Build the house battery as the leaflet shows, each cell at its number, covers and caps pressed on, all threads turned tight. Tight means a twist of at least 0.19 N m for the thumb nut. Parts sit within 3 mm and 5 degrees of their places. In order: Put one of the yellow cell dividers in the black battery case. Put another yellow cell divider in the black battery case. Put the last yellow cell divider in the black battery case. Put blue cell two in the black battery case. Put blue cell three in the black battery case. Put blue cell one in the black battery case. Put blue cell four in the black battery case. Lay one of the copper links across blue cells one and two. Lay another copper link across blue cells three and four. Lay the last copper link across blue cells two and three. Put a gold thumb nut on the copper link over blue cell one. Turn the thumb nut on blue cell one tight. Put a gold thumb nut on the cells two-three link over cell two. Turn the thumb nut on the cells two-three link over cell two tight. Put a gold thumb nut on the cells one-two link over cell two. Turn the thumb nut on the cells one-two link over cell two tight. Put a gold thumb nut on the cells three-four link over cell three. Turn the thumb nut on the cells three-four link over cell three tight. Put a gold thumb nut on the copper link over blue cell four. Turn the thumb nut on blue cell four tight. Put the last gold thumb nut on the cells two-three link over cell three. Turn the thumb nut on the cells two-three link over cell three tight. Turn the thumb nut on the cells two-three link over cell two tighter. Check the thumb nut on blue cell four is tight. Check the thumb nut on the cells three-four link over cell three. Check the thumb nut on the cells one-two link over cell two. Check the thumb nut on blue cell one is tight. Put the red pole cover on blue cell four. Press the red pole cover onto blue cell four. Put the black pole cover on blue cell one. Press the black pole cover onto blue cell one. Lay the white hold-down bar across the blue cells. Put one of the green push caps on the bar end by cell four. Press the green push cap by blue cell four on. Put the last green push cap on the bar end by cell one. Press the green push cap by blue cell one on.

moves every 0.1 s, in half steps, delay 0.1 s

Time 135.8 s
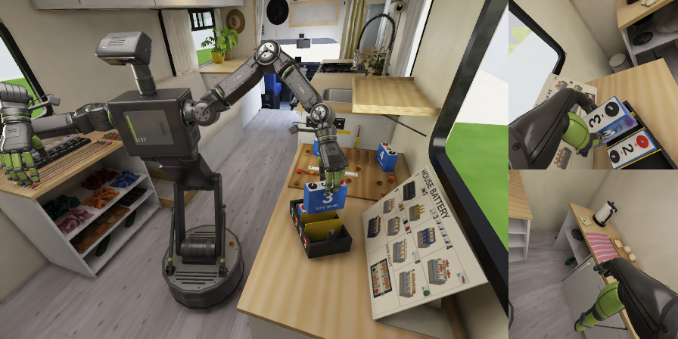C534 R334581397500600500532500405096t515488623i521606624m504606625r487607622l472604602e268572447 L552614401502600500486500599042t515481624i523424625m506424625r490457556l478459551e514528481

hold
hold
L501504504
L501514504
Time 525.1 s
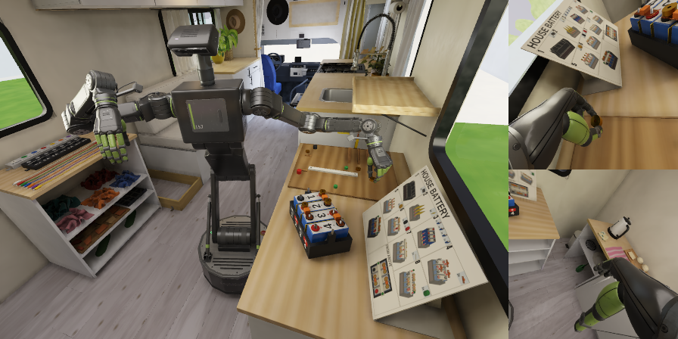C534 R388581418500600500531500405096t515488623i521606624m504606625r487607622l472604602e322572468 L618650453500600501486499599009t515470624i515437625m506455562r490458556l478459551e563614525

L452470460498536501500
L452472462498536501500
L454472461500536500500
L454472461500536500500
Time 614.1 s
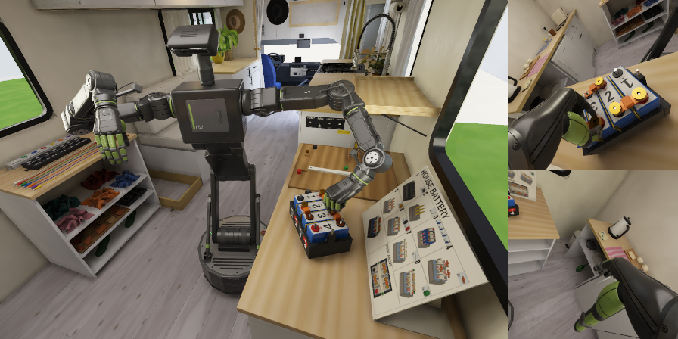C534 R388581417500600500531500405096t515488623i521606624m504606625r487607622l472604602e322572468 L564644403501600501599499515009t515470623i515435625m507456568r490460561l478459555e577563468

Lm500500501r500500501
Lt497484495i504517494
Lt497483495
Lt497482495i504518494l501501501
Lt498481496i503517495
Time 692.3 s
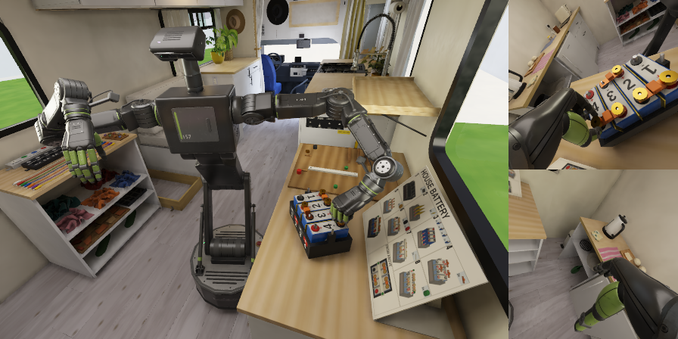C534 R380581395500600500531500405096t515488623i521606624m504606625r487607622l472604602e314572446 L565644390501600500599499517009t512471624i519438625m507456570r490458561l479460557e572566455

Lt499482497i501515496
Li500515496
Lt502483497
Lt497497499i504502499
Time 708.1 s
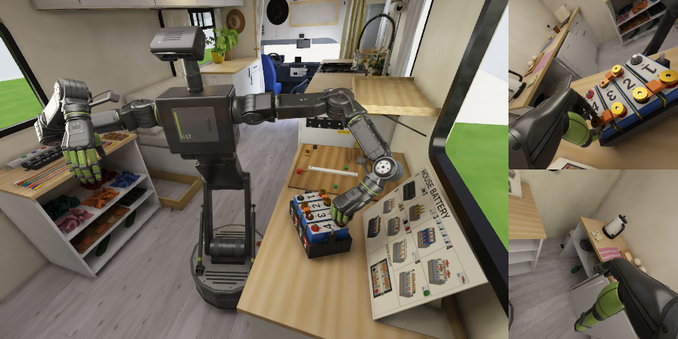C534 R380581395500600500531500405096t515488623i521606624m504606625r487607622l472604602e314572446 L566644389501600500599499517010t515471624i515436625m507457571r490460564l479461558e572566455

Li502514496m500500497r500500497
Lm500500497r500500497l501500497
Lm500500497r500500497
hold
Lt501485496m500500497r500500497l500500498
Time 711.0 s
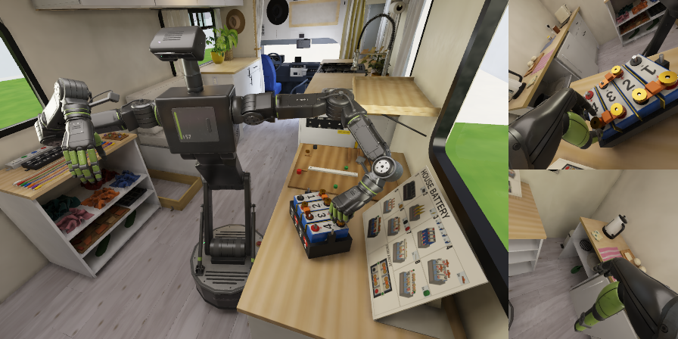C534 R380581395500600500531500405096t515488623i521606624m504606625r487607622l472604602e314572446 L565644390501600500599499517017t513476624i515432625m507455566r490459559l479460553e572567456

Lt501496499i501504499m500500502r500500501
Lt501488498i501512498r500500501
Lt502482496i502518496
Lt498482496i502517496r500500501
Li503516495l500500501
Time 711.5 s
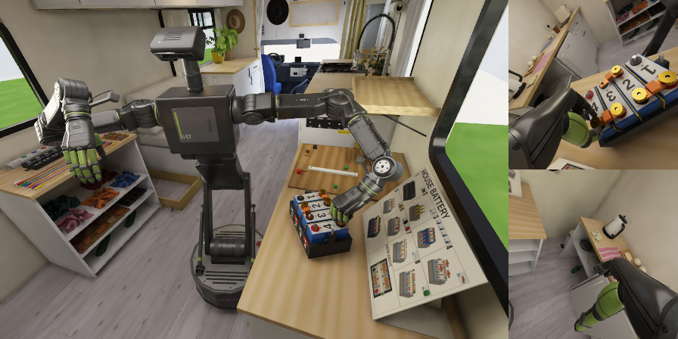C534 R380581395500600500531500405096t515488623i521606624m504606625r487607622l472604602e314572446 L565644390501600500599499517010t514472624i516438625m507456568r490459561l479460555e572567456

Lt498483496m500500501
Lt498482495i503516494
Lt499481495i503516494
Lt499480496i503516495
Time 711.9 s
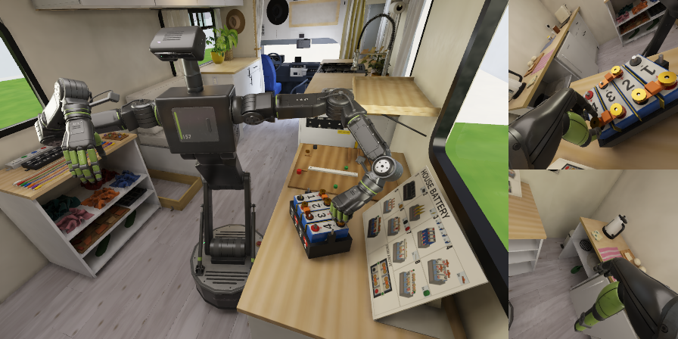C534 R380581395500600500531500405096t515488623i521606624m504606625r487607622l472604602e314572446 L565644390501600500599499517009t510471624i518439625m507456569r490459562l479460556e572567456

Lt500479496i503516495
Li501517495
Lt503480497
Lt495496500i503501500
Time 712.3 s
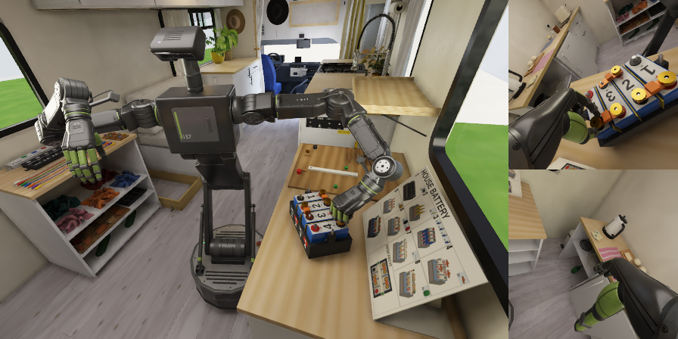C534 R380581395500600500531500405096t515488623i521606624m504606625r487607622l472604602e314572446 L566644390501600500599499517005t505468625i524442625m507456569r490459562l479460556e572567456

Lt494498499i505499500
Lt492499499i506498500r500500501
Lt497501499i502496500
Lt504506499i497492500
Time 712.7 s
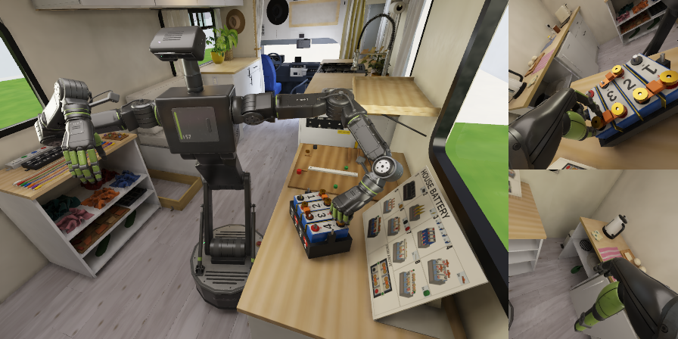C534 R380581395500600500531500405096t515488623i521606624m504606625r487607622l472604602e314572446 L565644389501600500599499517003t498467625i529443625m507456569r491459562l479460556e572567456

Lt511508500i490490501
Lt514508500i487493500
Lt511502500i490498500
Lt507493498i496507498
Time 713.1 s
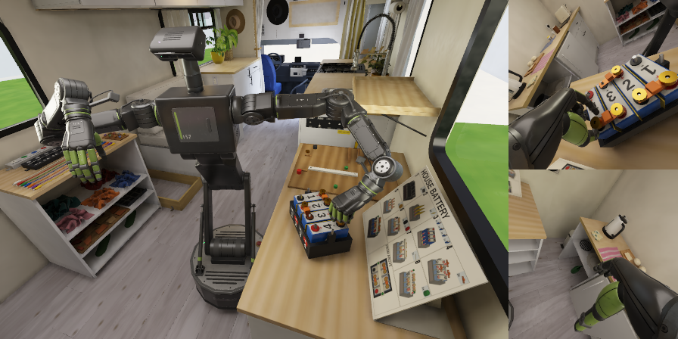C534 R380581395500600500531500405096t515488623i521606624m504606625r487607622l472604602e314572446 L565644390501600500599499517016t510475625i518433626m507456569r491459562l479460556e572567456

Lt504485497i500515497
Lt503482496i502518496
Lt498483496i502516496
Li503516495
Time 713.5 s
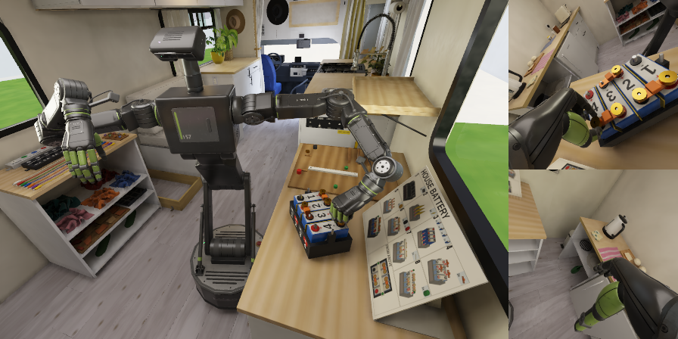C534 R380581395500600500531500405096t515488623i521606624m504606625r487607622l472604602e314572446 L565644390501600500599499517010t513472624i516438625m507456569r491459562l479460556e572567456

Lt498482495
Lt499481495i503516494
Lt499480496i503516494
Li503517494
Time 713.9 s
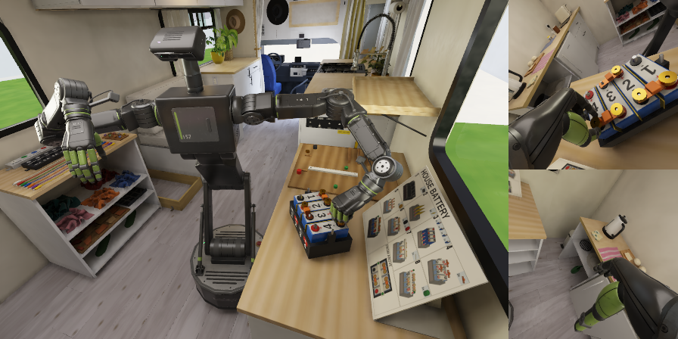C534 R380581395500600500531500405096t515488623i521606624m504606625r487607622l472604602e314572446 L565644390501600500599499517009t510471624i518439625m507456569r491459562l479460556e572567456

Lt500479496i502517495
Lt501479496
Li499517494
Lt494497499i505501500
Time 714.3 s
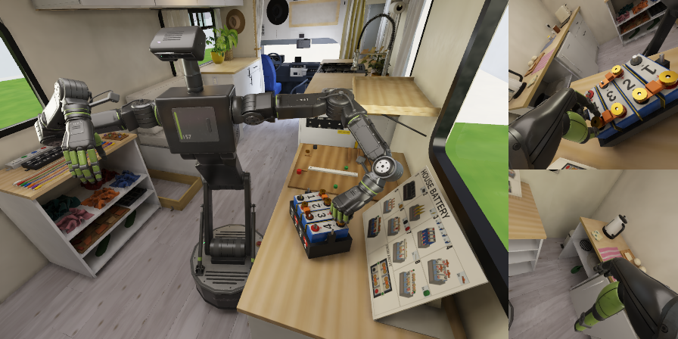C534 R380581395500600500531500405096t515488623i521606624m504606625r487607622l472604602e314572446 L565644390501600500599499517005t505468625i524442626m507456569r491459562l479460556e572567456

Lt492499499i506498500
Lt494501499
Lt500504500i499493500
Lt508507500i493491500
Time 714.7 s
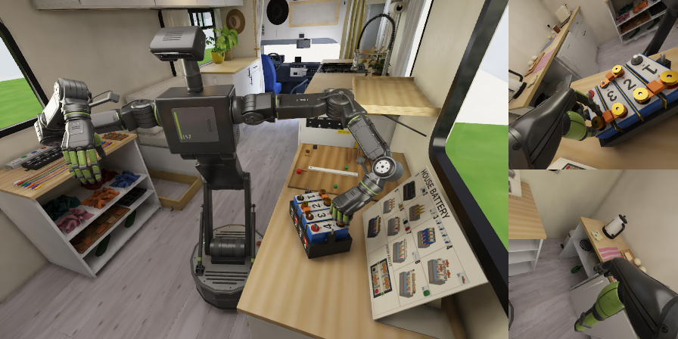C534 R380581395500600500531500405096t515488623i521606624m504606625r487607622l472604602e314572446 L565644389501600500599499517004t498468624i529443625m507456569r491459562l479460556e572567456

Lt513508500i488491500
Lt513505500i489496500
Lt508498499i493503499
Lt504488498i498512498
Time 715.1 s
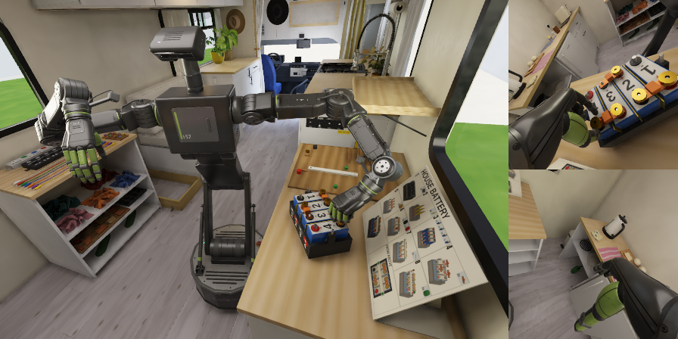C534 R380581395500600500531500405096t515488623i521606624m504606625r487607622l472604602e314572446 L565644390501600500599499517016t512475625i517433625m507456569r491459562l479460556e572567456

Lt503482496i501517496
Lt499483496i503516496
Li503516495
Lt498483495
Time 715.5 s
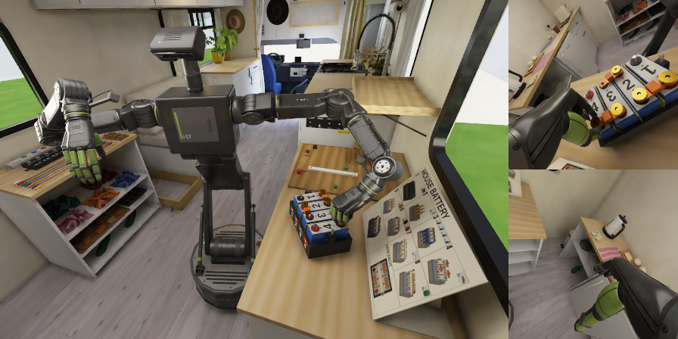C534 R380581395500600500531500405096t515488623i521606624m504606625r487607622l472604602e314572446 L565644390501600500599499517009t513471624i516438625m507456569r491459562l479460556e572567456

Lt498482495i503516494
Lt498481495i504517494
Lt498480496
Lt498480496i502517495
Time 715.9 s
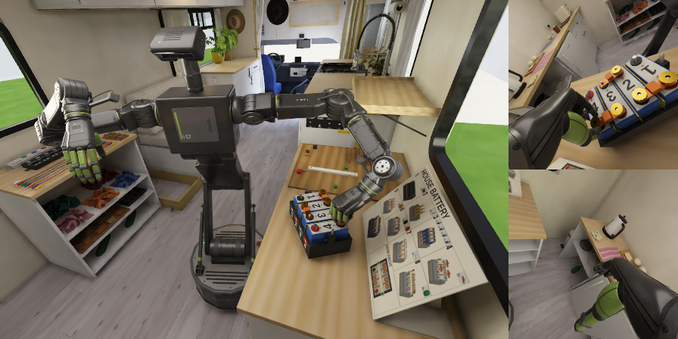C534 R380581395500600500531500405096t515488623i521606624m504606625r487607622l472604602e314572446 L565644390501600500599499517009t512471625i520439625m507456569r491459562l479460556e572567456

Lt499480496i500516495
Lt499480496i499516495
Lt501485497i499512496
Lt495490498i501506498
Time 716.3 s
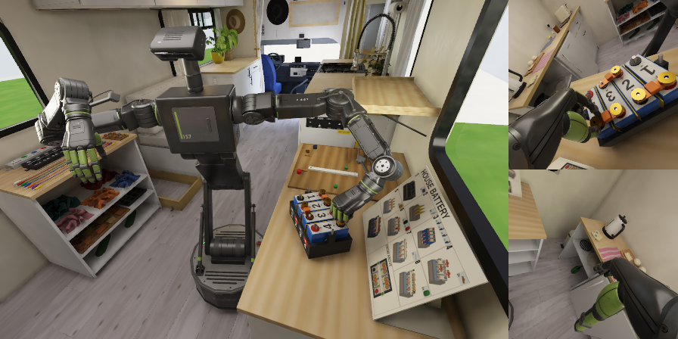C534 R380581395500600500531500405096t515488623i521606624m504606625r487607622l472604602e314572446 L566643390501600500598499517005t511469626i526443625m507456569r491459562l479460556e572567456

Lt487496498i504499500
Lt485498498i504497500
Lt493500498i501494500
Lt505507499i495490500
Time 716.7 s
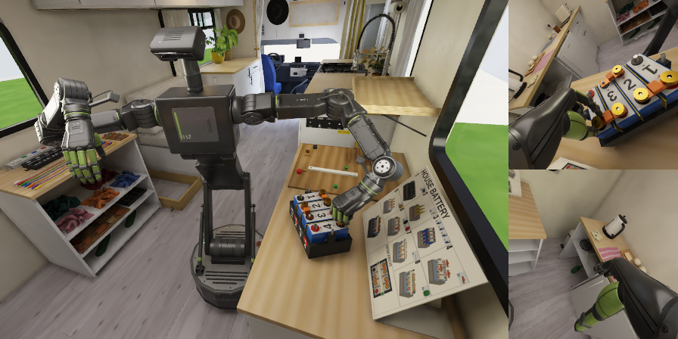C534 R380581395500600500531500405096t515488623i521606624m504606625r487607622l472604602e314572446 L565644389501600500599499517003t498468625i529443625m507456569r491459562l479460556e572567456

Lt513508499i489490500
Lt513506499i487494500
Lt499499500i502502500m500500501
Lt502500501i500500501m499501504r500500502l500501502
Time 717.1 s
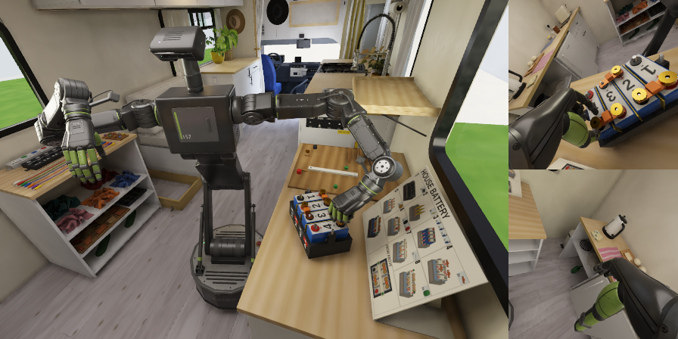C534 R380581395500600500531500405096t515488623i521606624m504606625r487607622l472604602e314572446 L565644390501600500599499517016t511475624i518432625m507456569r491459562l479460556e572567456

Lt505501500i497498500m499501505l500501503
Lt507492500i492500500r499500503l500501503
Lt504492500i496503500
Lt501494500i499504500
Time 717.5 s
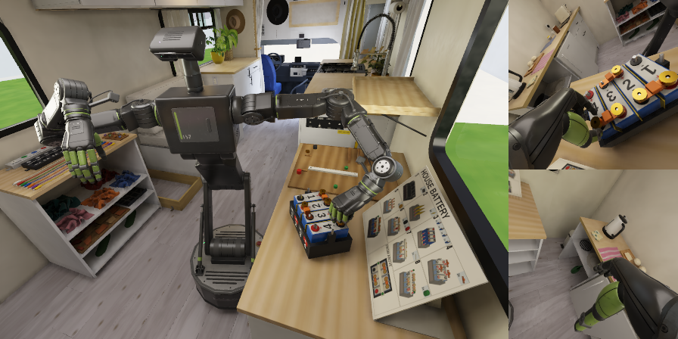C534 R380581395500600500531500405096t515488623i521606624m504606625r487607622l472604602e314572446 L565644390501600500599499517012t514472625i516432626m506457574r490459565l478461559e572567456

Lt501501499i500506500
Li500506500
Lt501493499i500504499
Lt501485497i501507497m500500498r500500498l501499498
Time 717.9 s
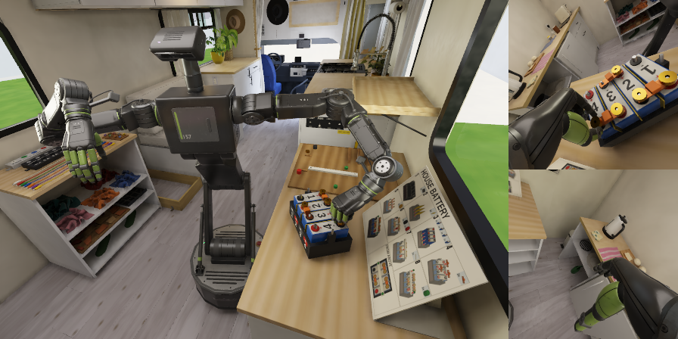C534 R380581395500600500531500405096t515488623i521606624m504606625r487607622l472604602e314572446 L565644390501600500599499517011t515473625i515437626m506457574r490459566l478461559e572567456

Lt502480495i502511496m500500497r500500497
Lt502481494i502513495l501500497
Lm500500497r500500497l501500498
Lt501483495m500500497r500500497l501500498
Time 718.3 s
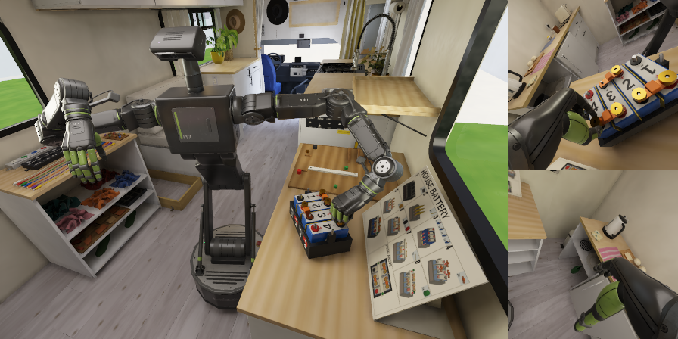C534 R380581395500600500531500405096t515488623i521606624m504606625r487607622l472604602e314572446 L566644390501600500599499517008t515469625i515437625m506456571r490459563l479461557e572567456

Lm500500497l500500498
Lm500500497r500500497l500500498
hold
Lm500500497r500499497l500499498
hold
Lm500500497r500499498l500499498
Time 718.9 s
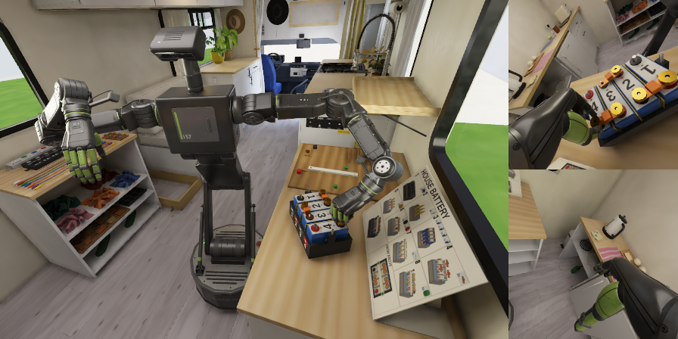C534 R380581395500600500531500405096t515488623i521606624m504606625r487607622l472604602e314572446 L565644390501600500599499517008t515470625i515437625m506456566r490459558l478460553e572567456

hold
hold
Lm500499499r500499499l500499499
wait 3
Lt501491498i501509498m500500501r500500501l500500501
Lt500503500i500497500m500500502r500501502l500501502
Lt500505500i500495500m500500503r500501503
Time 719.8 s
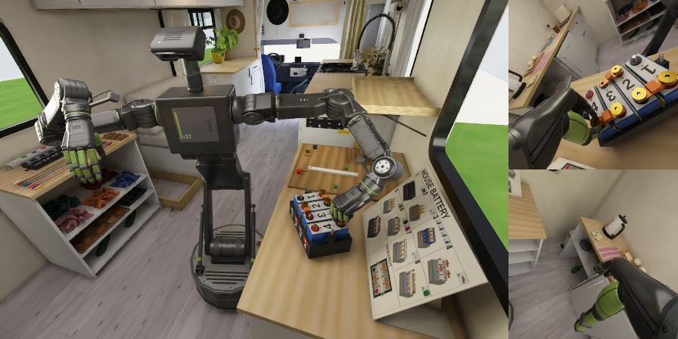C534 R380581395500600500531500405096t515488623i521606624m504606625r487607622l472604602e314572446 L565644390501600500599499517010t515471625i515436625m506455564r490458557l478458552e572567456

Lm500500503l501501502
Lm500500503r500500502
Lr500500502l501500502
Lt500499500i500501500
Lt501493499i501507499m500500501l500500501
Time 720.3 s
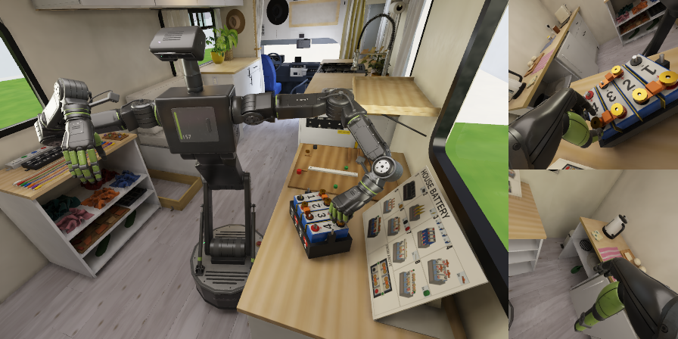C534 R380581395500600500531500405096t515488623i521606624m504606625r487607622l472604602e314572446 L565644390501600500599499517016t514475625i515432625m506455568r490459560l479459554e572567456

Lt501486497i501514497r500500501
Lt501481496i502518496m500500501
Lt498482495i503516495m500500501l500500501
Li503516495r500500501
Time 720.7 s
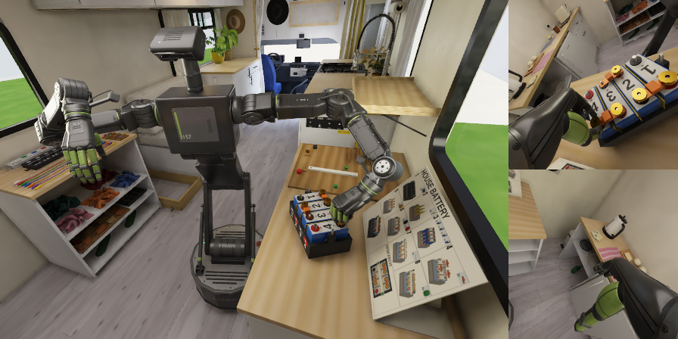C534 R380581395500600500531500405096t515488623i521606624m504606625r487607622l472604602e314572446 L565644390501600500599499517009t515470625i515438625m507456568r490459561l478459555e572567456

Lt497482495i503516494m500500501
Lt497481495i503517494
Lt498480495i504517494
Lt498479495
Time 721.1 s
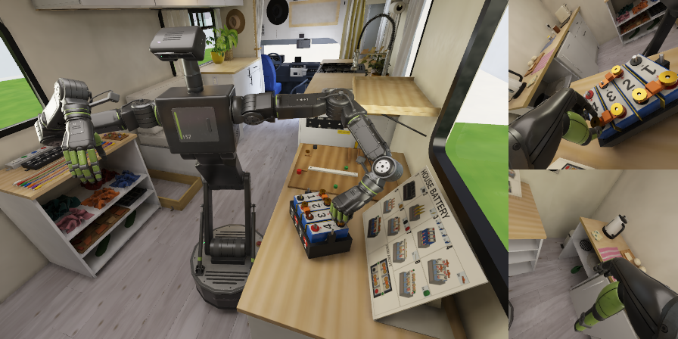C534 R380581395500600500531500405096t515488623i521606624m504606625r487607622l472604602e314572446 L565644390501600500599499517009t513470625i519438625m507456569r490459562l478459556e572567456

Lt498479496i503518495
Lt498478496m500500501
Li499516495
Lt490495499i503500500
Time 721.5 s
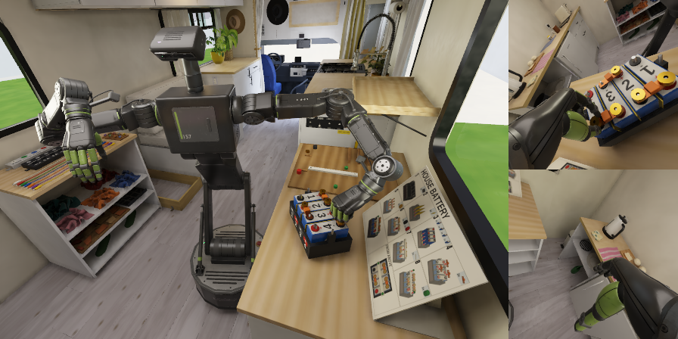C534 R380581395500600500531500405096t515488623i521606624m504606625r487607622l472604602e314572446 L566643390501600500599499517005t511469627i525442625m507456570r490459562l478459556e572567456

Lt488497498i505498500
Lt488497498i505497500
Lt497500499i501495500
Lt505506499i495492500
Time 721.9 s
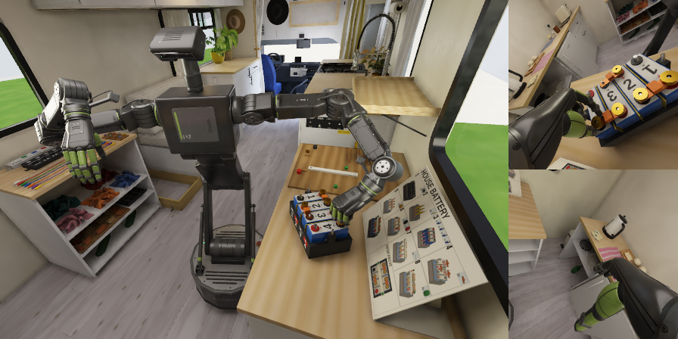C534 R380581395500600500531500405096t515488623i521606624m504606625r487607622l472604602e314572446 L565644389501600500599499517004t499467625i529440625m506456570r490459562l478459556e572567456

Lt512507500i489492500
Lt514506500i488494500
Lt510499499i492501499
Lt505490498i497510498
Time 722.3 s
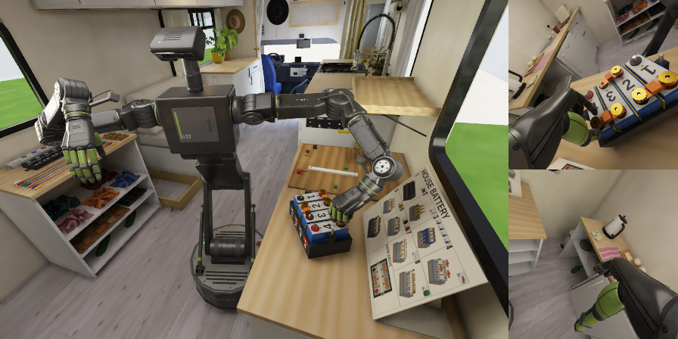C534 R380581395500600500531500405096t515488623i521606624m504606625r487607622l472604602e314572446 L565644390501600500599499517015t512474625i517433625m506456570r490459562l478459556e572567456

Lt503483496i501517496
Lt499482496i503517496
hold
Lt498482495i503516495
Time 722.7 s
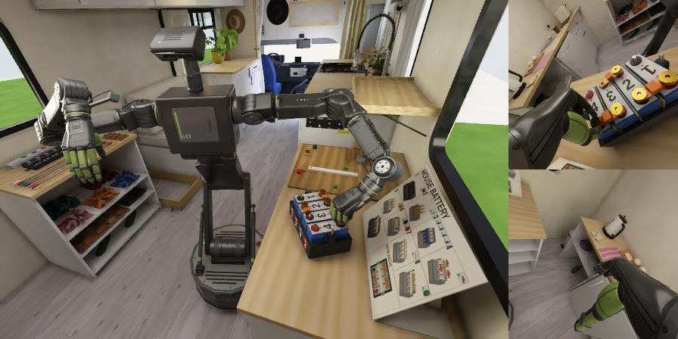C534 R380581395500600500531500405096t515488623i521606624m504606625r487607622l472604602e314572446 L565644390501600500599499517009t514470625i517438625m507456570r490459562l478459556e572567456

Lt498481495
Lt498480495i503517494
hold
Lt498479495i503518494
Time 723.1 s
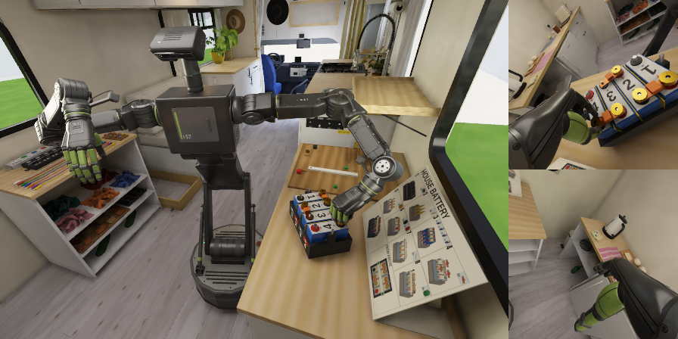C534 R380581395500600500531500405096t515488623i521606624m504606625r487607622l472604602e314572446 L565644390501600500599499517008t513470625i520438625m507456570r490459562l478459556e572567456

Lt498478495
Lt499478496i500518494
Lt502483497i498512496
Lt498488498i499508498
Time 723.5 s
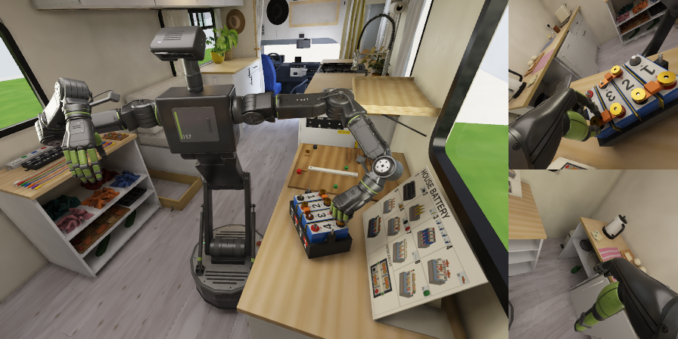C534 R380581395500600500531500405096t515488623i521606624m504606625r487607622l472604602e314572446 L566643390501600500598499517004t511469627i526443625m507456570r490459562l478459556e572567456

Lt491494498i503501499
Lt487497498i505497500
Lt491499498i503495500
Lt502503499i497491501
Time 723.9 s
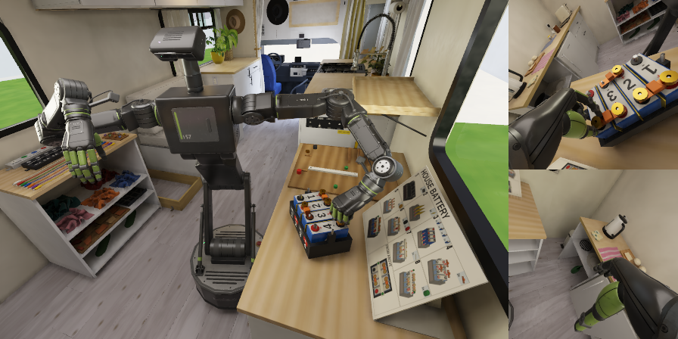C534 R380581395500600500531500405096t515488623i521606624m504606625r487607622l472604602e314572446 L565644389501600500599499517003t500467625i529443624m507456570r490459562l478459556e572567456

Lt511507500i491490501
Lt513506500i487493500
Lt499499500i501501500
Lt500499500i500501500m500501502r500500502l500500501
